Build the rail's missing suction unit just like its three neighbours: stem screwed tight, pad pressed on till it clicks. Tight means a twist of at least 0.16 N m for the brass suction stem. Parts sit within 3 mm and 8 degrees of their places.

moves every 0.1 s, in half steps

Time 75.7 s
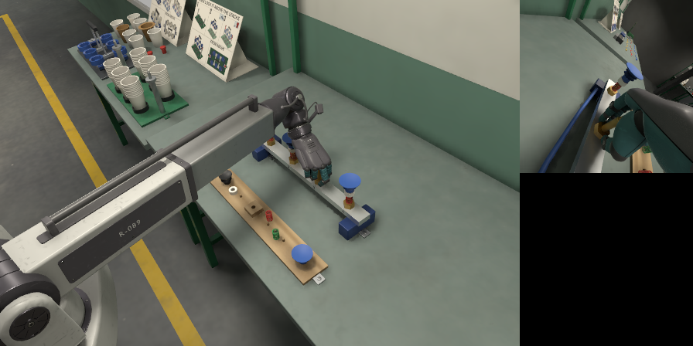C545 R518698438501600500548500412016t504532620i524562622m507564622r492529564l483531556e484646442

Rt504504500i500499500m499498500r500500499
Rt500499500i500501500m500501500r499500500
Rr499500500
R502500500500500500500t501499500i500501500m500501500r500500499
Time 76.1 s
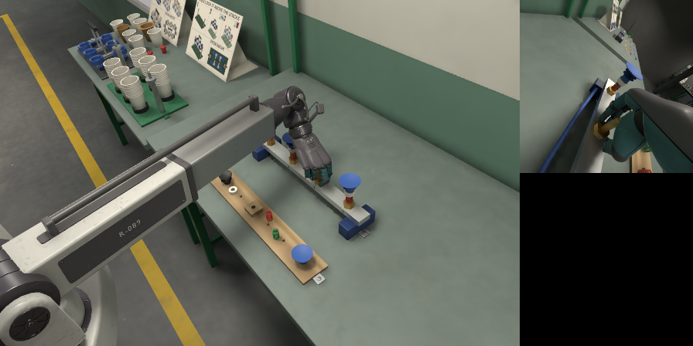C545 R518698438500600500547500412020t503530620i525564622m506565623r492529565l483531556e485646442

Rm500501500r500500499
R502500500500498500500t502497500i500504500m500504500
R502498498500492500500t507491500i500509500m500507500r500500503l500500505
R502498498500468500500t511487501i499514500m500510500r500499506l499500506
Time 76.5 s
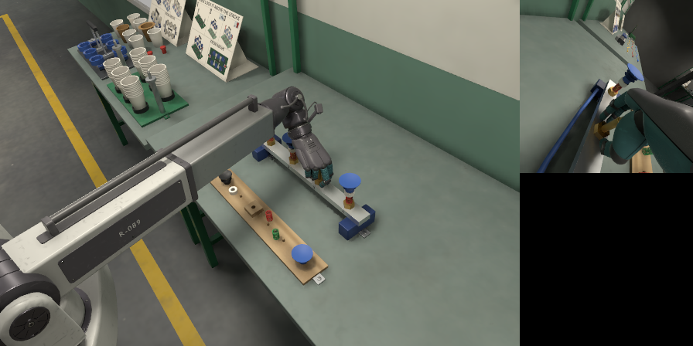C545 R518698438500600500553500415031t507524620i525570623m506571623r492529567l483531558e484646442

R502494498500448500500t512488501m500509500r500502509l500500506
R500480498500462500500t506495501i499505500m500505500l500501508
R500462498r499503507l500501507
R502446500500498500500i500498500l500501506
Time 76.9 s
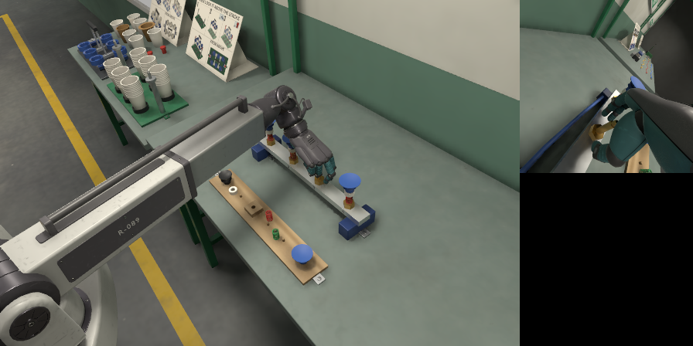C545 R518692438500600500570500428046t515517622i524578623m506577623r492531576l482532567e479642437

R502434498t500501500l500500504
R495430495500498500500r500500501l500501502
R484436486500494500500l500500502
R458464468500486500500
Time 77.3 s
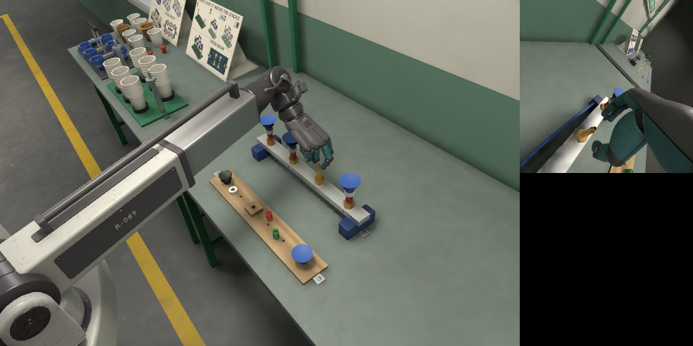C545 R515678436500600500572500431045t515517622i524577623m506577623r491531578l482532570e477630435

R432494452500478502500l500500501
R420512446500474502500
R421522450500474500500
R422536456500474500500
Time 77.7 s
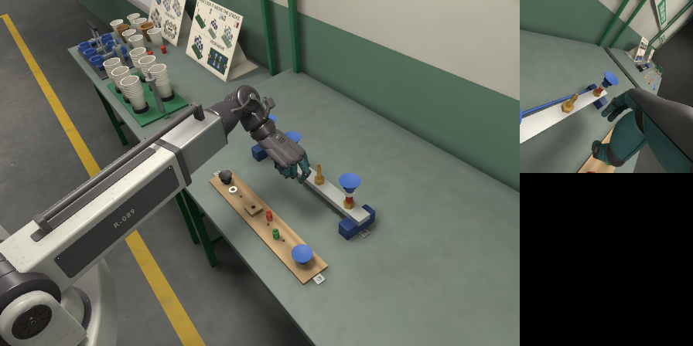C545 R497682425501600500584500446045t515517622i524577623m506577623r491531579l482532570e459631419

R425548463500474500500
R434550470500476502500
R446546476500480502500
R463536482500486502500
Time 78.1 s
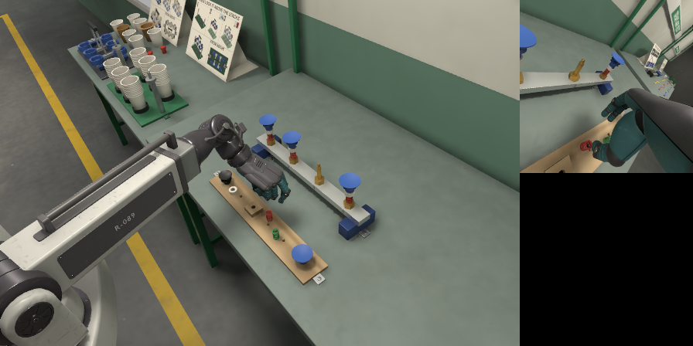C545 R483692419501600500592500461045t515517622i524577623m506577623r491531579l482532570e443639407

R474524488500490502500
R489512494
R500502498500498500500
R502500500
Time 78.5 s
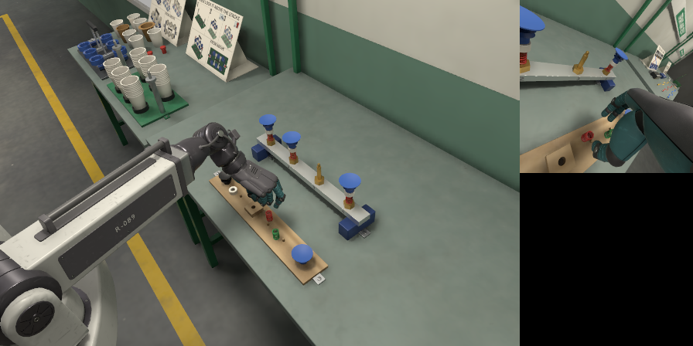C545 R481694418500600500594500465045t515517622i524577623m506577623r491531579l482532570e439642404

hold
R504502497
R504516499
R502530500
R502532500
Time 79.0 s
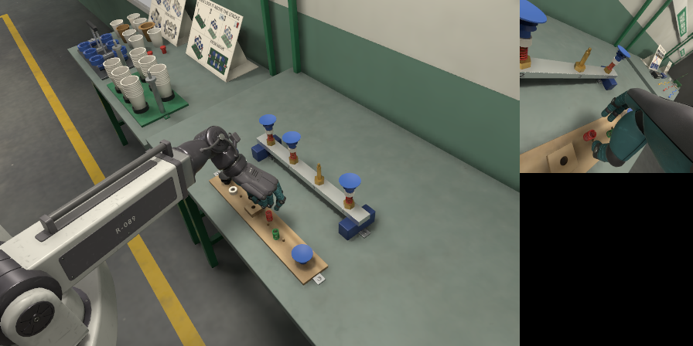C545 R481698418500600500594500465045t515517622i524577623m506577623r491531579l482532570e439645405

R502526500
R502516500
hold
hold
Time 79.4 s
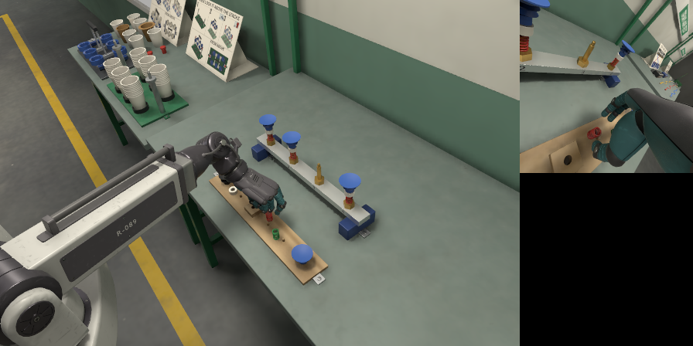C545 R481702419500600500594500465045t515517622i524577623m506577623r491531579l482532570e439648405

R502512500t500501500i500499500m500498500
R502524500t500504500i500495500m500495500
R502526500t500508500i500492500m500492500
R502522500t500510500i500490500m500490500
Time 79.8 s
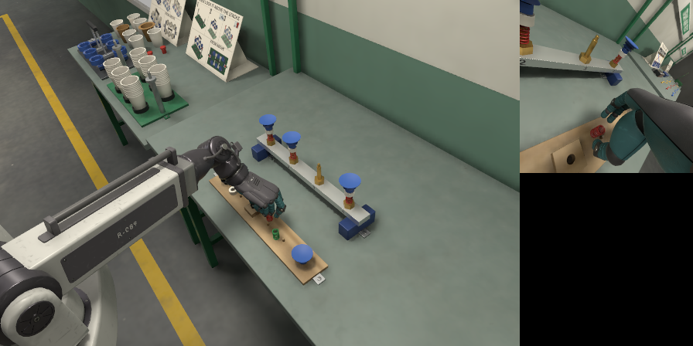C545 R481706419500600500594500465037t515521622i524572623m506573623r491531579l482532570e439651405

R502516500t500510500i500490500m500489500
Rt500510500i500491500m500495500
R502502498t500508500i500497500m500495500
Rt500503500i500497500m500497500
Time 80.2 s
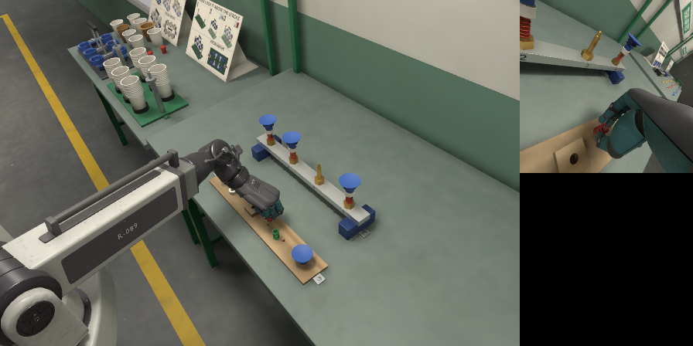C545 R481708419500600500594500465015t515533622i524562623m506563623r491531579l482532570e439653405

Rt500499500i500501500m500499500
R504498499t501510496i499494498m500494497r500499497l501500499
R504486499t502515494i499492498m499492496r500499496l501499496
R502472500t501510497i499495499m499494498r500499496l502499496
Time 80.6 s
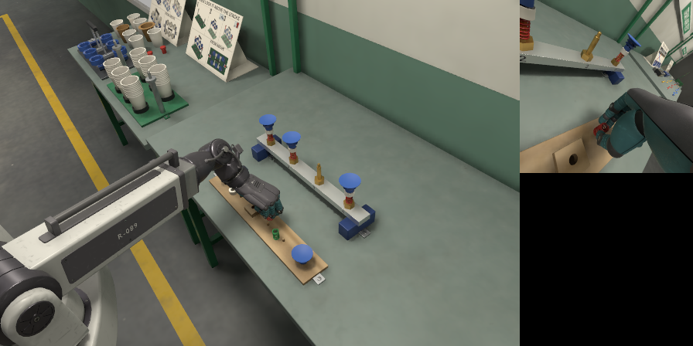C545 R481706419500600500594500465011t515535621i524560622m506561622r491531577l482532569e440652405

R502454500t501513495i499494498m499493497r500499496l502499496
R508438501500498500500t501516494i498491498m500492497r500499496l502500496
R530428509498492500500t501517493m500491496r500499496l501499496
R554424520500486500500t502519492i498490497m500490496r500499496l501499496
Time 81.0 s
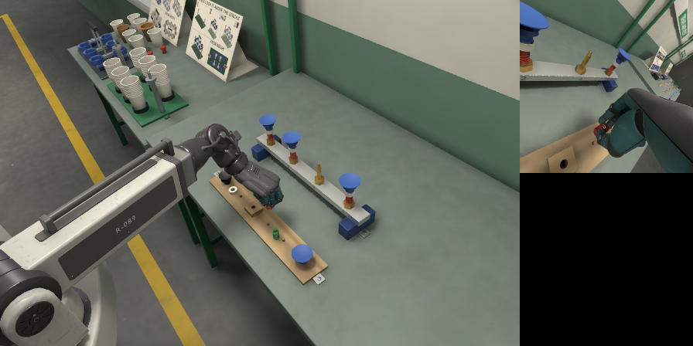C545 R483694420500600500595500467010t515536621i523560622m506560622r492530573l484531563e441641406

R569424525500480500500i498489497r500499496l500499496
R578428530500478500500t502517493i499491497m500491496r500499496
R583442537500476500500t501515494i499492498m500492497r500499496
R588456543502476500500t501512495i499493498m500494497r500499496l500501499
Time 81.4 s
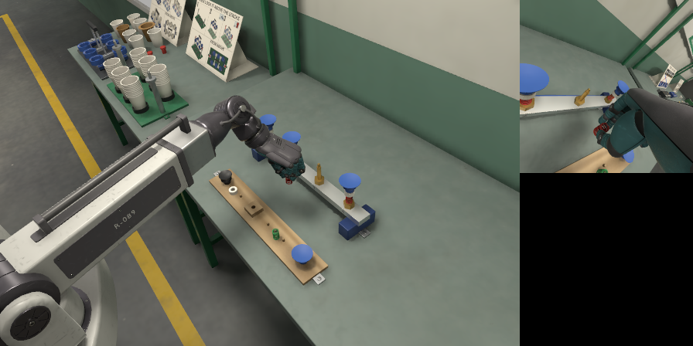C545 R499678427500600499599500483009t515535621i523560622m506560622r492528569l484530559e455629409

R585474547502478500500i499494498r500500496
R576488547502482498500t500510497i499494499m500495498l500501499
R560496535502486498500t500509497i499495499r500500497
R540500524502490500500t501514494i499492498m500492497r500500497
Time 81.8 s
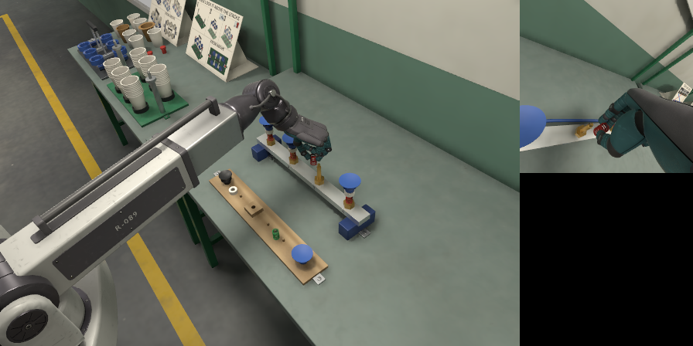C545 R515674436500600500600500497010t515535621i524560622m506561622r492528566l483531557e470626416

R520502513t501514494
R509500503500498498500t501514495r500501498
R502500498t500511497i499493499m499493498
Rt500509497i499495498m499494498r500501498
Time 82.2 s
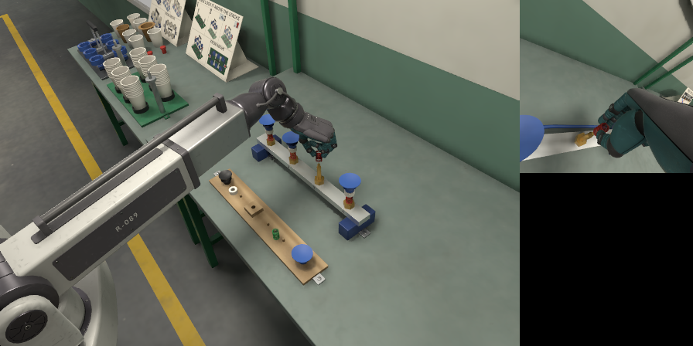C545 R517674438500600499600500499010t515535621i524559622m507560622r492529564l483531557e472626417

Rt500508498i499496499m499495499
Rt500506498i499498500m500497499
R502506500t500504499i499500500m500498499r499501501l501500503
R502516500t500503499r499501503l501500505
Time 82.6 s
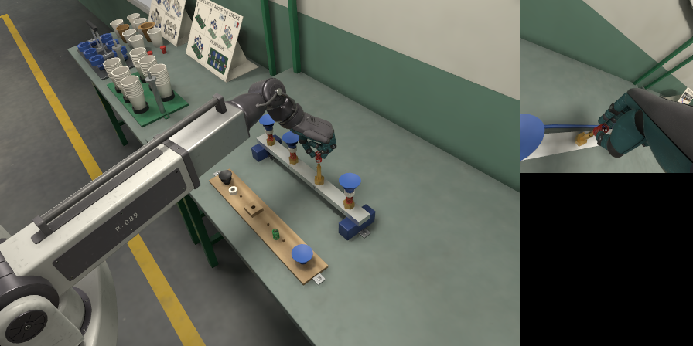C545 R517675438500600500600500499011t514534622i524559622m506561623r492529564l483531557e472626417

R502520500t500502499m500498499r499501505l500500506
R504516499i500499500r500500504l500501506
R502514500t501505499i500498500
R502514498t501508498i500497499m500496499r500500499l501500502
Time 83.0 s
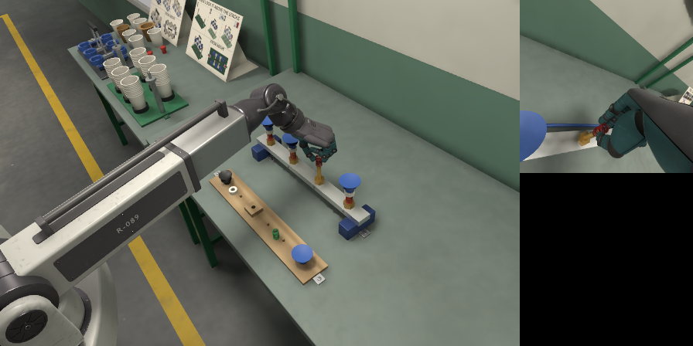C545 R518679438500600500600500499012t514533622i524560622m506561623r492530571l482531563e472630417

R502518498t501509497r500500496l501500498
R502522498i499496499r500499496l501500497
R502530500t501510497i499495499m500494498r500499496l501500497
R502536500t501513495i499492498m500492496r500499496l501500497
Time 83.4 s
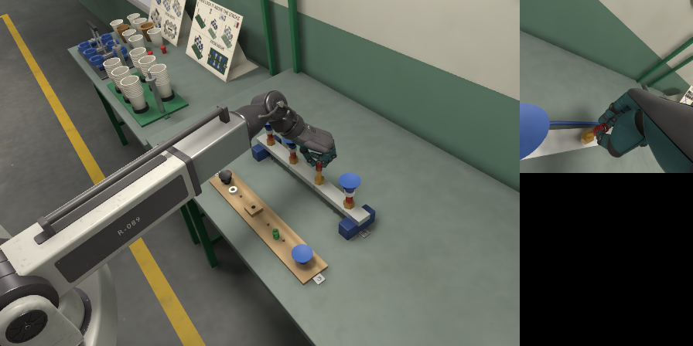C545 R518684438500600500600500499011t515535621i524560622m506561623r492529568l483531560e472634417

R502538498r500500496
R502536498t501511497i499495499m499494498l501500498
R502526498t501508498i499497500m499496499r499500497
R502512498t501506498i499498499m500497499r499501498l501500501
